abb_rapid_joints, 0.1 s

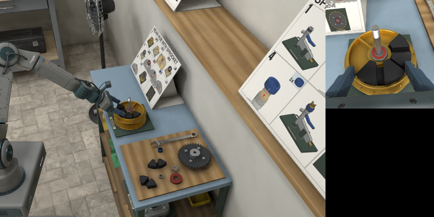R joints -92 43 -56 116 -49 -8 -90, 514 387 934, 71 23 -67, 31 -95 0, 86. Torso joints 482. Base. Camera 639 -905 2067, 5 75 -66, 100 -3 4
MoveAbsJ [-91.9,42.8,-56.4,116.3,-48.6,-8.3,-89.9], vmax, fine, tool0;
g_MoveTo 85.5;
Set_torso [482.1];
Set_base [0.0,0.0,0.0];

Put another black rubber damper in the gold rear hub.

MoveAbsJ [-92.2,43.5,-56.9,116.4,-48.0,-9.0,-89.9], vmax, fine, tool0;
g_MoveTo 75.8;
